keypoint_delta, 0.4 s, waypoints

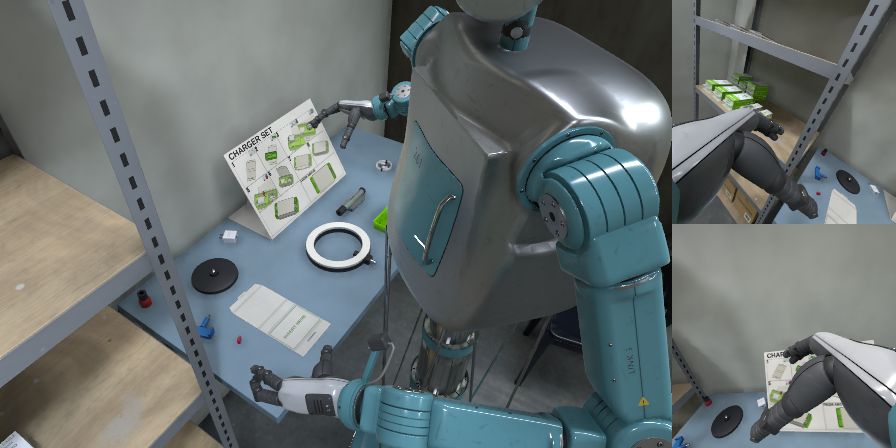R -27 674 1118, -66 57 -49, -66 -13 74, 96, tips 15 -12 123, 24 105 124, 6 106 125. L -78 670 417, -29 49 82, 94 -1 34, 96, tips 15 12 123, 21 -106 124, 4 -106 125. Base. Camera 1037, -1 67 74, 100 1 0

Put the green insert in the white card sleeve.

R500603500i500500500m500500500 L500604500t500500500i500500500m500500500
